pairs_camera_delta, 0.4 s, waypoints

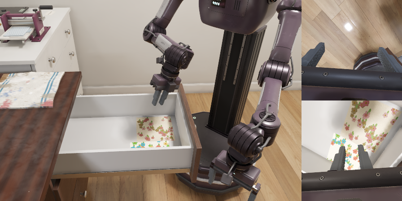R 30 5 1038, -30 80 51, 82 -6 57, 25. L 233 267 755, 0 81 58, -75 -39 53, 110. Camera 1331, 1 -81 -58

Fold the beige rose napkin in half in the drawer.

R: position x=-64 y=+46 z=+64 rotation rx=-0.9 ry=+28.0 rz=+1.3 | L: position x=+0 y=+0 z=+0 rotation rx=-0.1 ry=+0.0 rz=+0.0
